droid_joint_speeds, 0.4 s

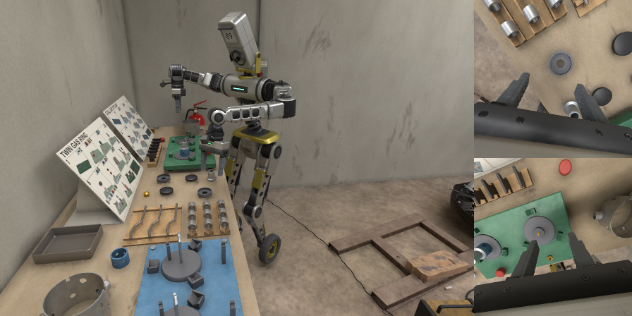R joints 119 74 -101 131 -74 97 -77, 315 -273 214, 2 -1 -100, -71 -71 -1, 49. L joints 88 40 -91 72 -97 79 -141, 583 268 108, 18 2 -98, 10 -99 0, 76. Torso joints 431. Base. Camera 1240 966 571, -69 -60 -40, -66 75 1

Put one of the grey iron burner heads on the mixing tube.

[-0.01, 0.39, 0.03, 0.11, -0.05, 0.13, -0.27, 0.55, -0.13, -0.22, -0.01, -0.40, -0.03, -0.18, -0.19, 0.31, 0.000, 0.000, 0.000, 0.000]
